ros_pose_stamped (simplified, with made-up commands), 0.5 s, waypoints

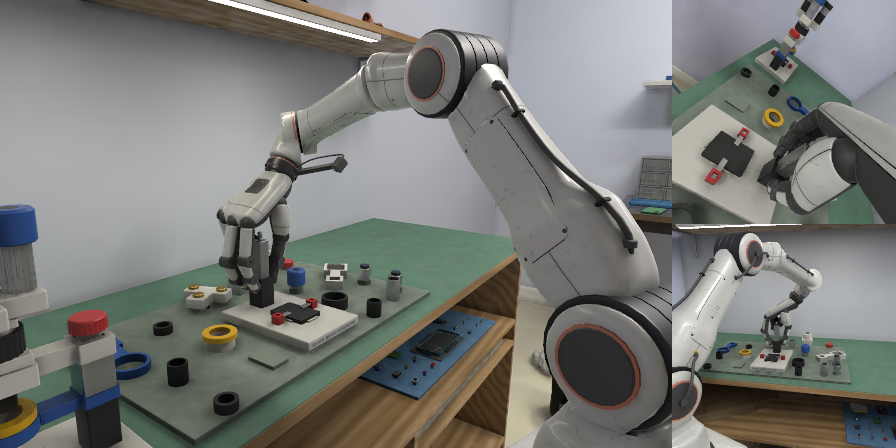R 644 95 81, 0 -1 -100, -30 95 -1, 32, tips 21 40 177, 33 94 178, 9 94 177, -14 61 80, -31 59 73. Base. Camera -117 462 359, 80 -56 -21, -57 -82 1
pose: {position: {x: 0.6443, y: 0.0953, z: 0.0807}, orientation: {x: 0.153, y: -0.988, z: 0.003, w: 0.003}}
gripper: {position: 0.0324}
thumb: {thumb_x: 0.0210, thumb_y: 0.0403, thumb_z: 0.1765}
index: {index_x: 0.0334, index_y: 0.0937, index_z: 0.1781}
middle: {middle_x: 0.0090, middle_y: 0.0942, middle_z: 0.1774}
ring: {ring_x: -0.0142, ring_y: 0.0612, ring_z: 0.0798}
little: {little_x: -0.0310, little_y: 0.0594, little_z: 0.0725}
base: {forward: 0.0000, left: 0.0000, turn_left: 0.000}

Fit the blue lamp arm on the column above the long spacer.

pose: {position: {x: 0.6443, y: 0.0953, z: 0.0805}, orientation: {x: 0.153, y: -0.988, z: 0.003, w: 0.003}}
gripper: {position: 0.0395}
thumb: {thumb_x: 0.0210, thumb_y: 0.0367, thumb_z: 0.1765}
index: {index_x: 0.0334, index_y: 0.0972, index_z: 0.1781}
middle: {middle_x: 0.0090, middle_y: 0.0967, middle_z: 0.1774}
ring: {ring_x: -0.0142, ring_y: 0.0583, ring_z: 0.0868}
little: {little_x: -0.0299, little_y: 0.0560, little_z: 0.0794}
